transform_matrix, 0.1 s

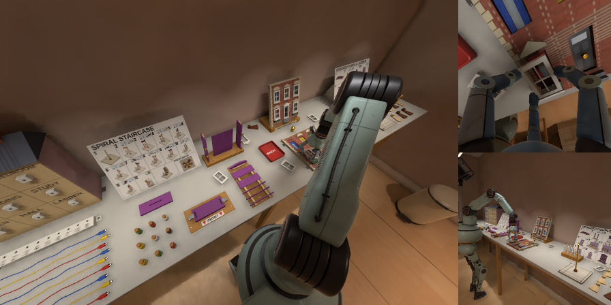R 289 -492 61, -1 -1 -100, -85 -53 2, 55, tips 0 -33 147, 38 21 147, -27 14 146. Base. Camera 35 172 745, 55 -31 -78, -49 -87 0
matrix: 0.525 -0.851 -0.012 0.289 -0.851 -0.525 -0.011 -0.492 0.003 0.016 -1.000 0.061; gripper: 0.055; thumb: 0.000 -0.033 0.147; index: 0.038 0.021 0.147; middle: -0.027 0.014 0.146
base: 0.000 0.000 0.000

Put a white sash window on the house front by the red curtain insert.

matrix: 0.501 -0.865 -0.011 0.288 -0.865 -0.501 -0.020 -0.499 0.012 0.020 -1.000 0.050; gripper: 0.040; thumb: 0.000 -0.030 0.147; index: 0.029 0.015 0.145; middle: -0.024 0.014 0.145
